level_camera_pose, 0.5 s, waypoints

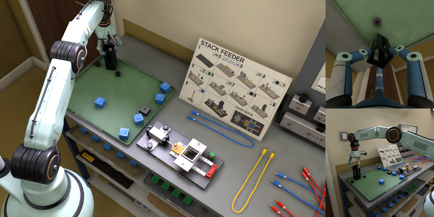R -265 1073 1173, 0 100 1, -99 0 11, 50, tips 0 -31 146, 30 16 147, -30 16 147. Base. Camera 2104, 0 80 60, 100 1 0
R434768543500600501401500511050t500500500i500500500m500500500 B500500500

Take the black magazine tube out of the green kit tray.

R434769543500600501401500511030t500515495i478489490m524489490
